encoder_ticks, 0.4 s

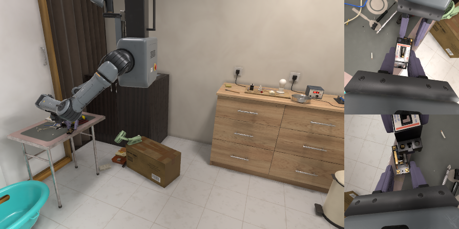R joints 59 17 -90 51 -50 21 -160, 523 -30 18, -11 63 -77, 99 17 0, 39. L joints 40 22 -49 74 -65 -20 -149, 533 34 83, 11 -56 -82, -98 -19 0, 31. Torso joints 316. Base. Camera -369 1296 733, 11 -92 -38, -99 -13 3
2715,2245,1028,2623,1476,2282,223,39,2508,2303,1493,2888,1312,1823,351,31,316,0,0,2048

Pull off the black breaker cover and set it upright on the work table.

2715,2245,1028,2623,1476,2282,223,39,2564,2327,1488,2756,1295,1915,254,0,316,0,0,2048
